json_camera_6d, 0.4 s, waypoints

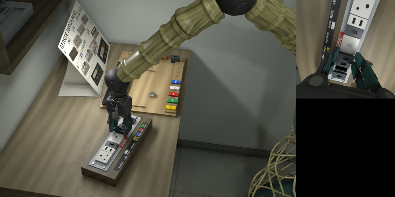R -105 109 1410, 0 76 65, -92 -26 30, 46. Base. Camera 1868, 0 -76 -65
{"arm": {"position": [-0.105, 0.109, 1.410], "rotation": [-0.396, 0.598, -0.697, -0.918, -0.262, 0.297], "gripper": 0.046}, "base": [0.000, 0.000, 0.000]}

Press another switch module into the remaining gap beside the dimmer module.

{"arm": {"position": [-0.105, 0.116, 1.416], "rotation": [-0.396, 0.598, -0.697, -0.918, -0.261, 0.298], "gripper": 0.036}, "base": [0.000, 0.000, 0.000]}
